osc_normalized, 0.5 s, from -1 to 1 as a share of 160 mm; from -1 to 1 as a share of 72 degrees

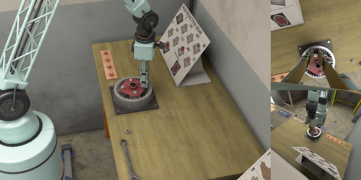R 202 -583 898, 0 0 -100, -93 36 0, 23. Camera -1043 -289 1938, 74 -15 -65, -21 -98 -1

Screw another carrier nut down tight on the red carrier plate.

[0.039, 0.001, 0.000, 0.001, 0.001, 0.626, 0.74]
